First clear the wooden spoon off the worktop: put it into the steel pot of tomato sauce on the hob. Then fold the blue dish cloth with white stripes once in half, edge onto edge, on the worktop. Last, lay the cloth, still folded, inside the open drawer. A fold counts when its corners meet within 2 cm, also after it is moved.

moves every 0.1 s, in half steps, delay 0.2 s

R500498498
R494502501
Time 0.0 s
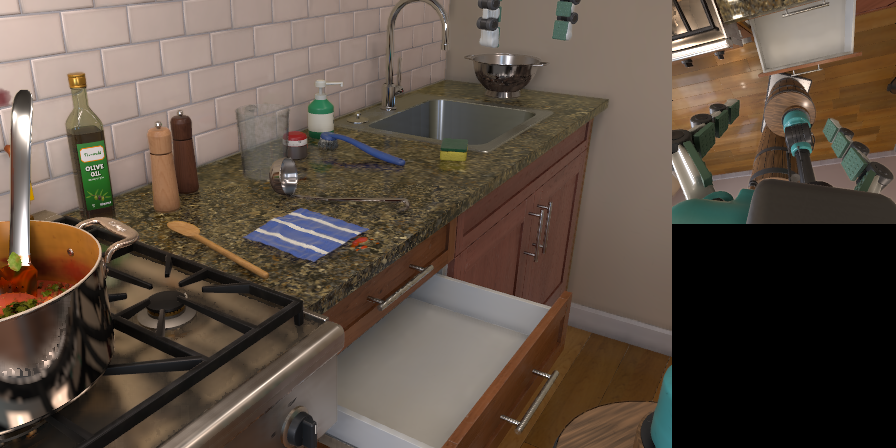C524 R561532468500600500586500551116

R486510501502500502492
R468522505502498502500
R451536509504496504484
R433550513506494503500
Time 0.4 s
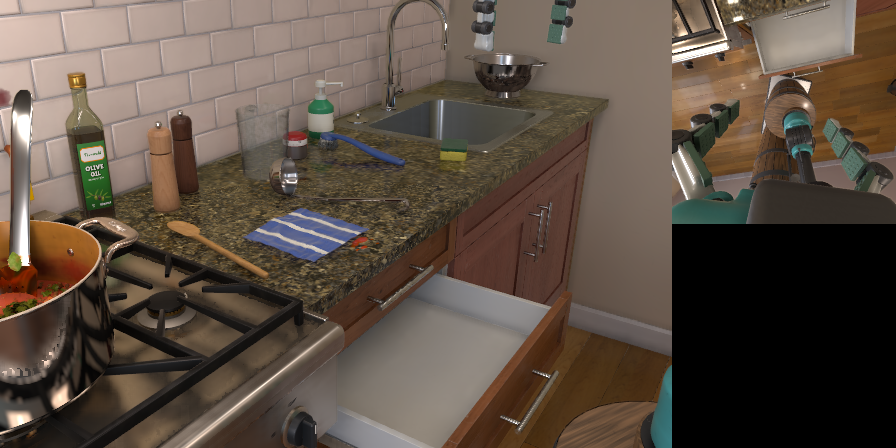C524 R559534468499600501586500551116

R423558514507494505480
R417560517507496505500
R419560517507496505493
R417560517507494507500
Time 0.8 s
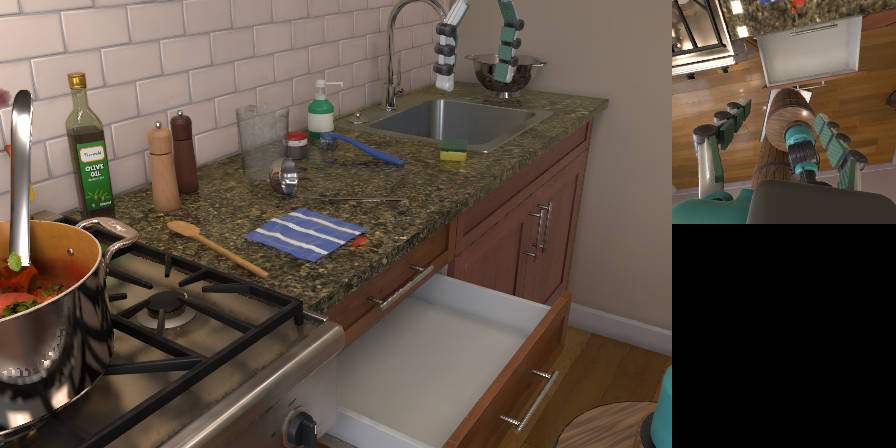C524 R544545471497600505584500554092

R419560517507494507490
R419560517507494507500
R419560517507494505490
R417558517507494505500
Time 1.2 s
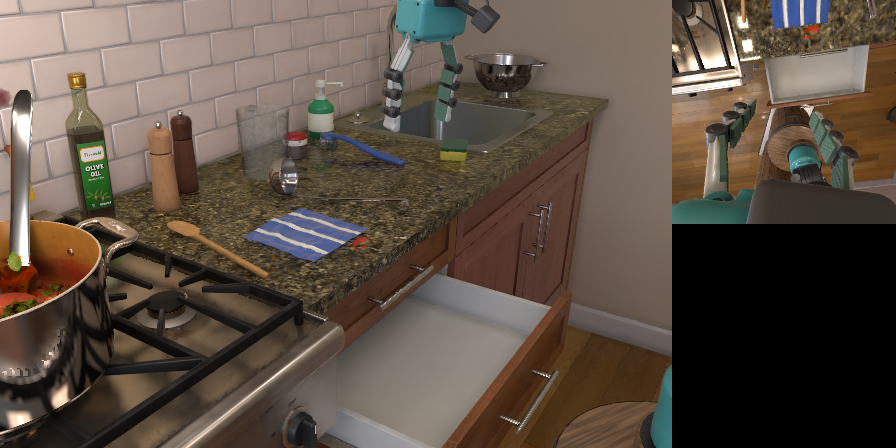C524 R527559475493599510582500558078

R417558517507494507490
R419560517507494507500
R419560517507496505490
R419560517507496505500
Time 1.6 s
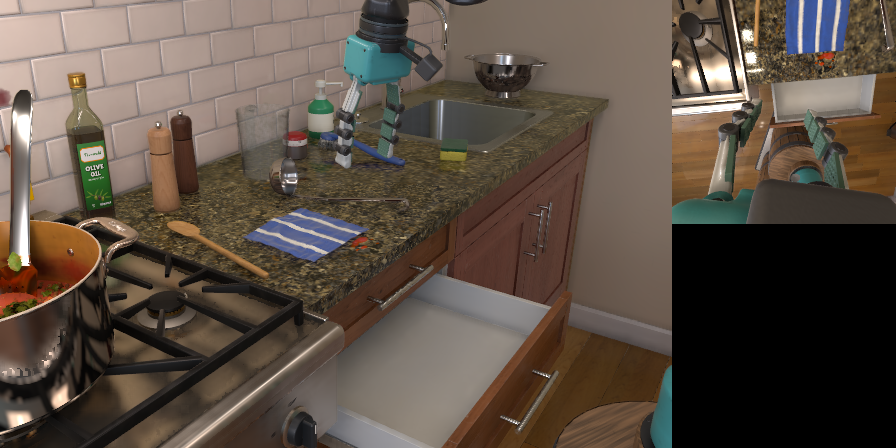C524 R509572479488598514579501561063

R419560517507494507490
R419558517507494507500
R419558517507494505491
R423556516507494505500
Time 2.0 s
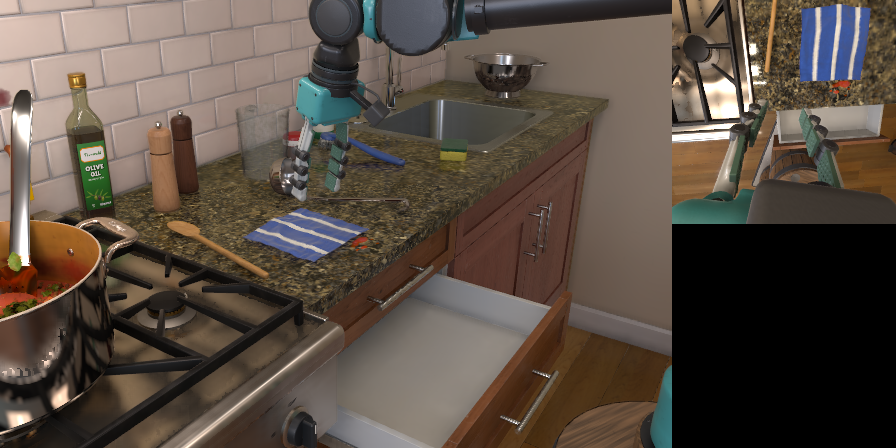C524 R493584483485597518577500564050

R431550513507494505497
R447538512505496506500
R467524508
R484510504
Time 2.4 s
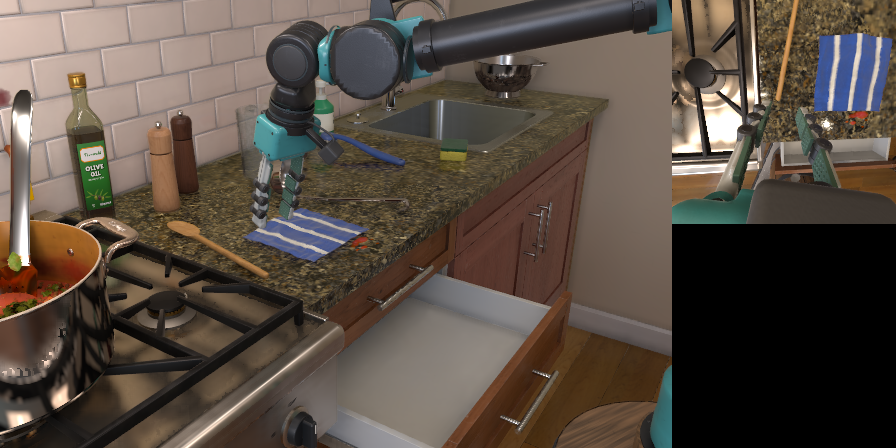C524 R476597486481596522574499567039

hold
hold
hold
hold
hold
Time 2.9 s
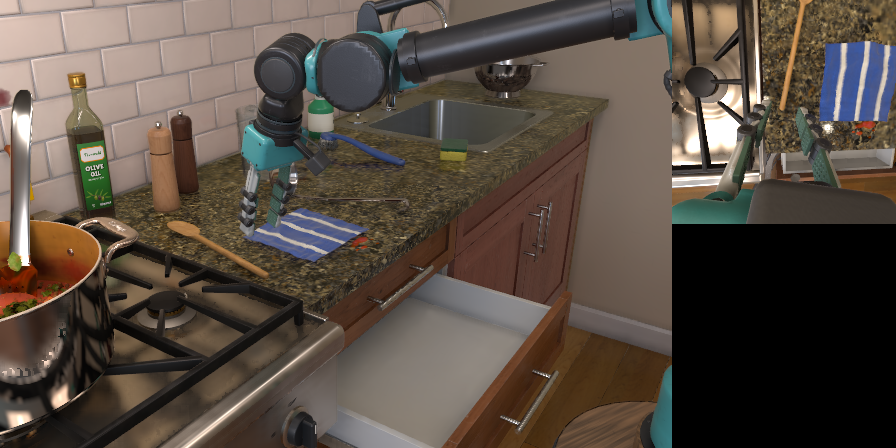C524 R471601488480595522574500568039

R504494500
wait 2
R504496500
hold
R502498500
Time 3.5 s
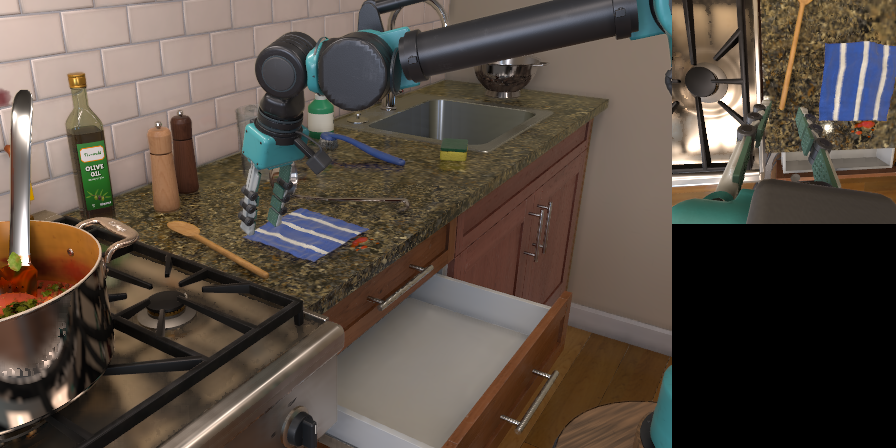C524 R472600488479595522574500568039

R500506500
R498514502
R497532506
R493550509
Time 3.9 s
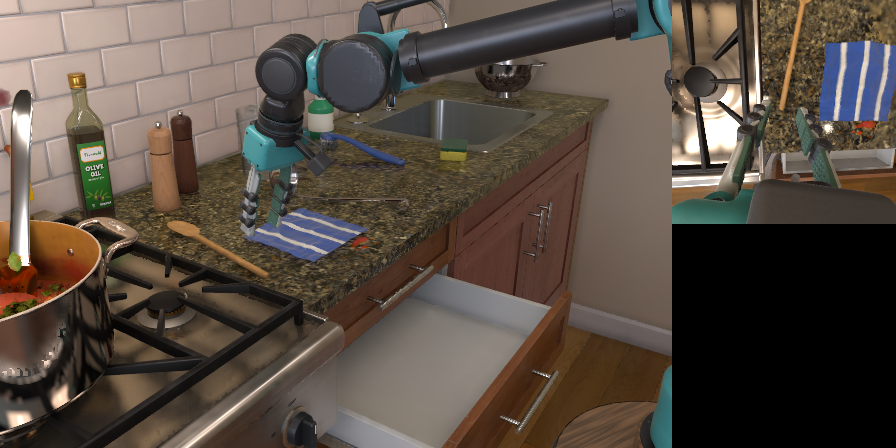C524 R471602488479595522574500568039

R491560511
R493560509
R497552506
R498542504
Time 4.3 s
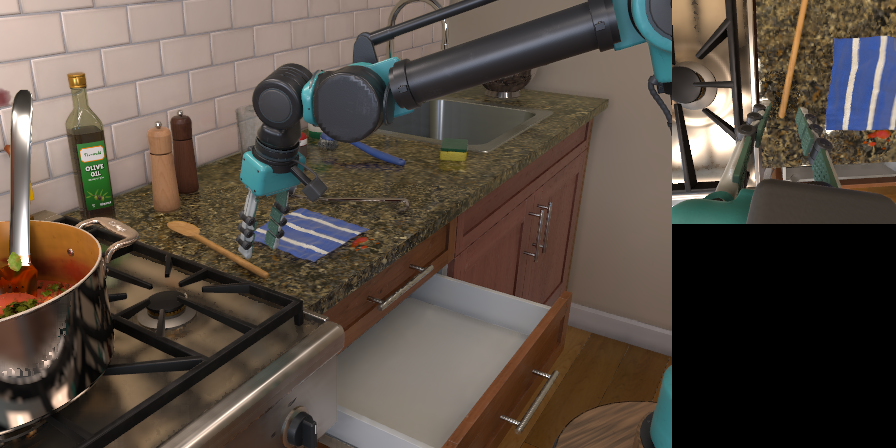C524 R470613490479595523574500567039

R500530502
R502518500
R504508498
hold
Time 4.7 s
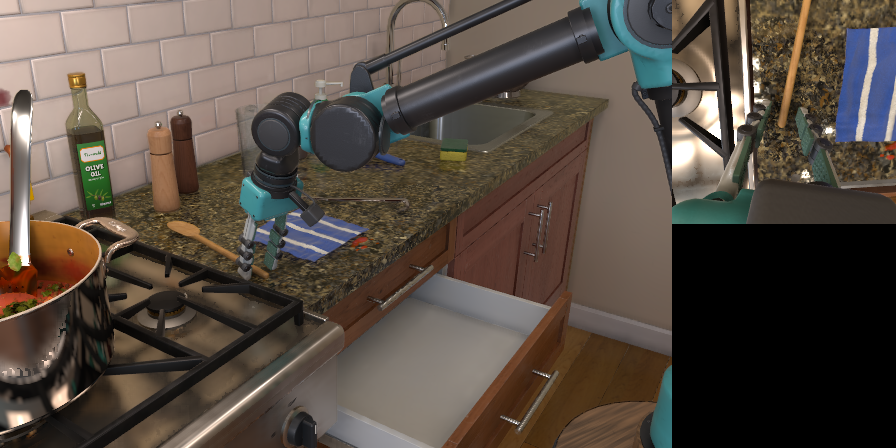C524 R469622491479595523574500568039

hold
R502500500500500500490
R502498500500500500490
R502498500500500500490
hold
R502498500500500500467
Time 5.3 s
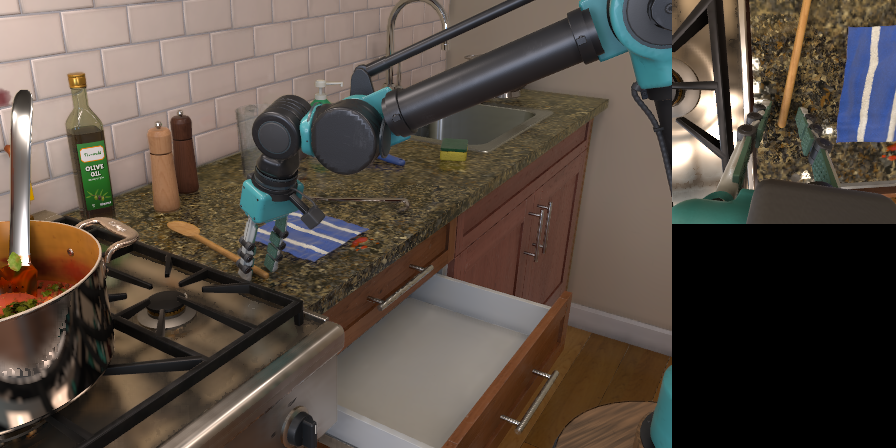C524 R469622491479595523574500568037

hold
hold
hold
R502484498
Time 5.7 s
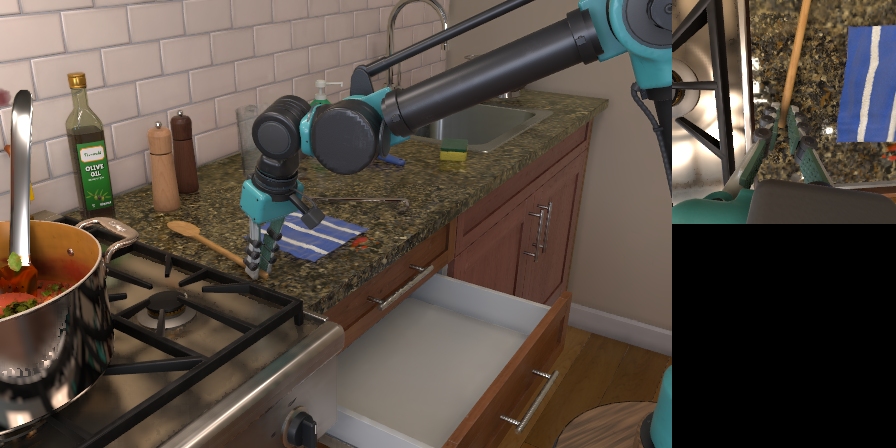C524 R469622491479595523574500567012

R502466498
R505440491500498500500
R508418483498498502500
R513406466496496502500
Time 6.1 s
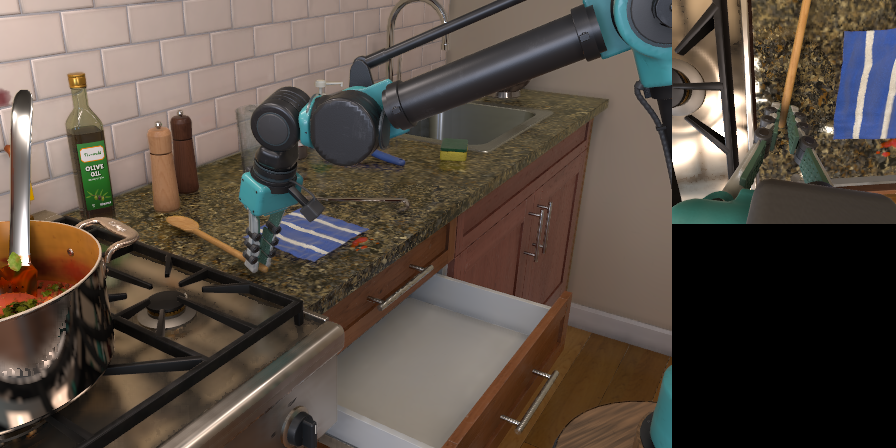C524 R469618490480595522574500568011

R517402452494494503500
R520402440494492503500
R521408431492490503500
R522418423490490503500
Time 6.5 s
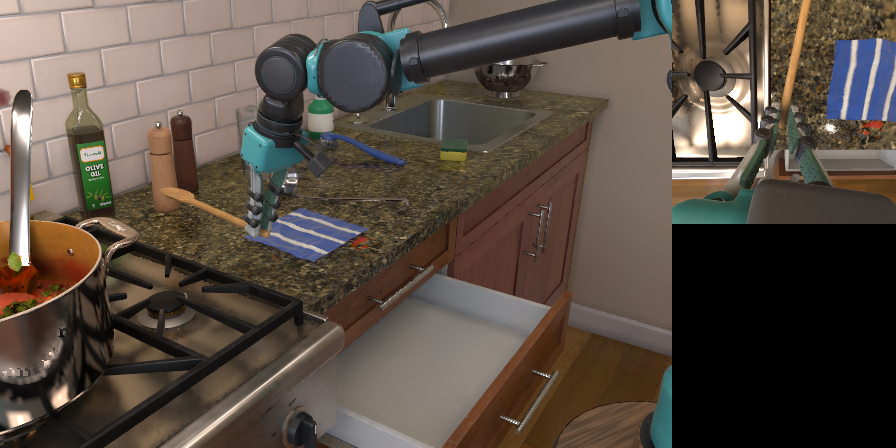C524 R471598482478596518571503570011

R525428415490490505500
R530438404490490505500
R532448400488488503500
R531454398488488503500
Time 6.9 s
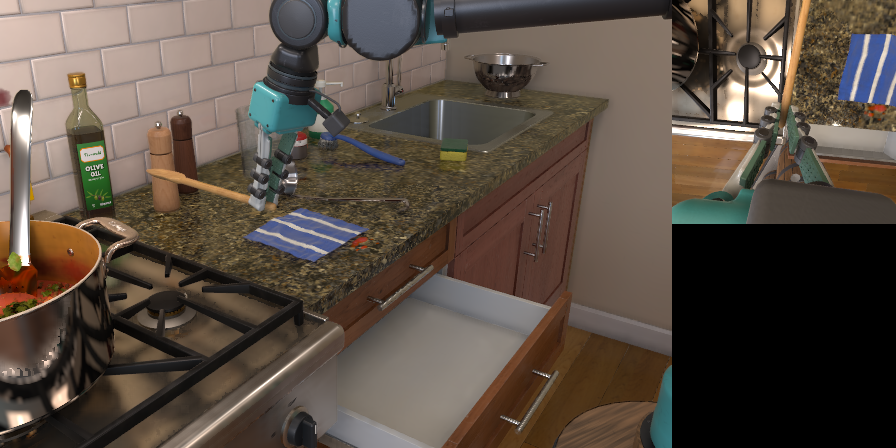C524 R476582465475596511566509575011

R529458396488488503500
R523458395486488503500
R513460394486486503500
R497464392484484504500
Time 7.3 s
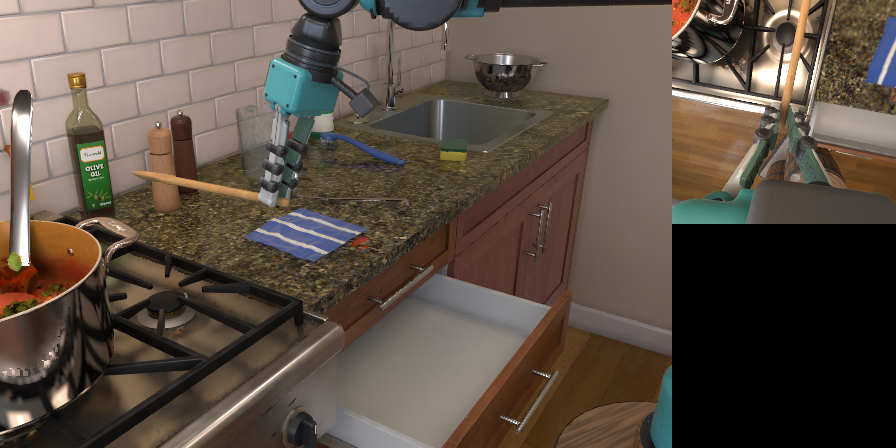C524 R482573443472596501559516579011

R479468394484484504500
R457474400484486504500
R438482408484486504500
R421490418484484504500
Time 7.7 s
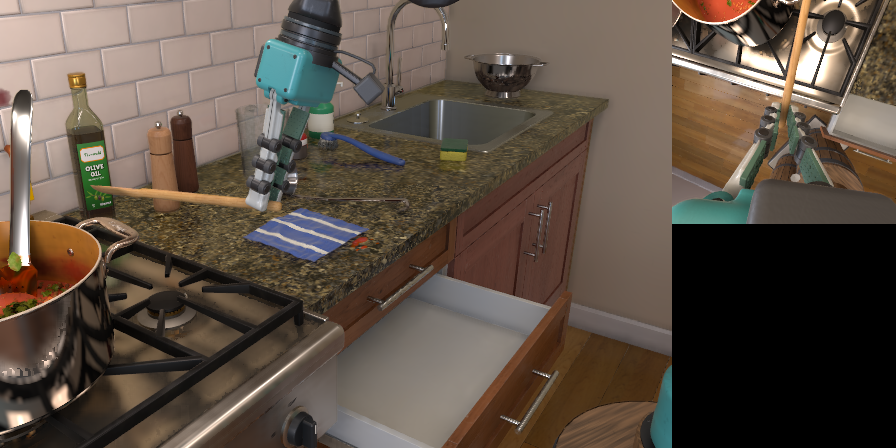C524 R479565421471595489550525583011

R412496429486486505500
R410502443486488505500
R417502454488490505500
R438502468492492503500
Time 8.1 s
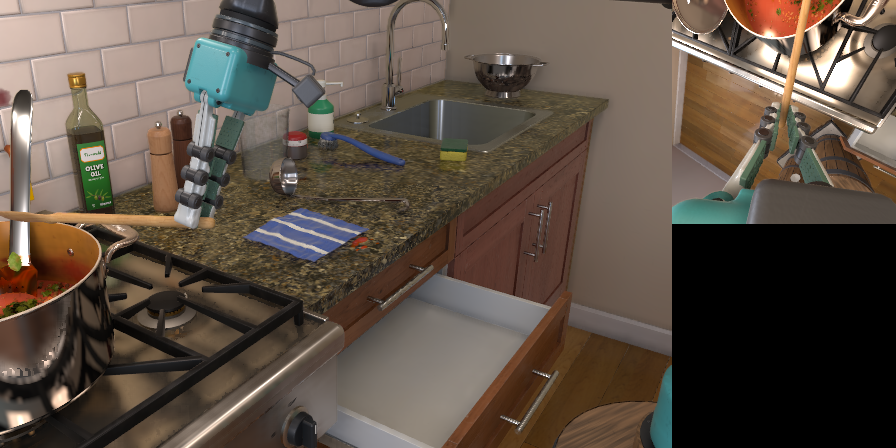C524 R465564406471593478542534585011

R462500480494496503500
R483500494
R496498500
R500498500500500502500
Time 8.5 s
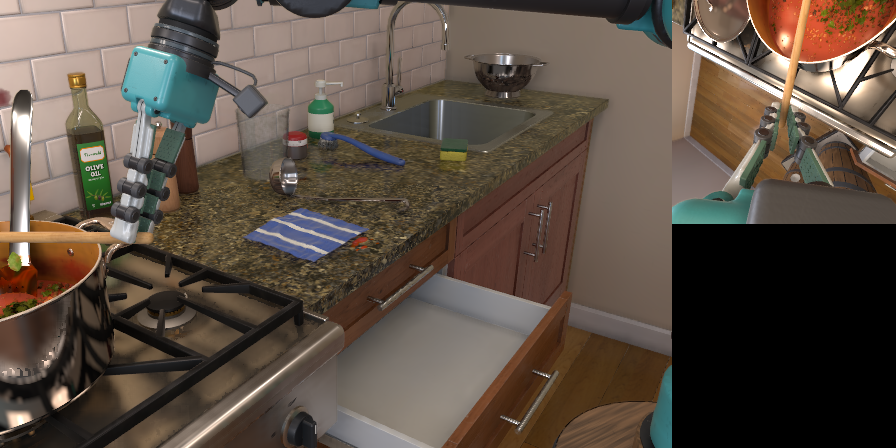C524 R450565398471591470536540584011

hold
hold
R496502502500500496500
R488508505497500490500
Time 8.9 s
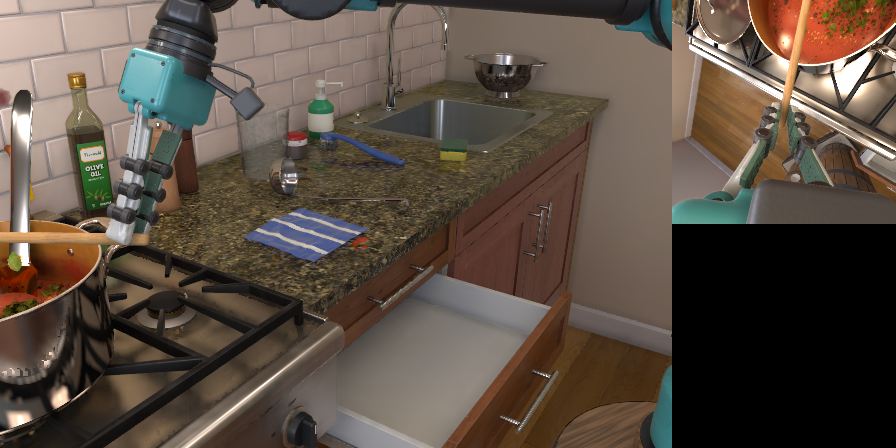C524 R450565398470590470536540584011

R477518508494500483500
R471524511492500477500
R467528512491500473500
R465526512491500473500
